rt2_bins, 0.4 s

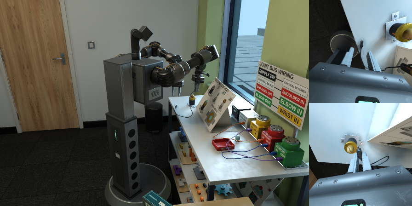R 548 -165 949, -13 4 -99, -32 -95 0, 12. L 440 -40 910, -6 -2 -100, 37 -93 0, 40. Base. Camera -1020 -1224 1601, 66 65 -38, 70 -72 -2

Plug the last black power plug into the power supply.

0 128 128 128 128 128 128 255 122 118 118 124 138 138 163 128 128 128
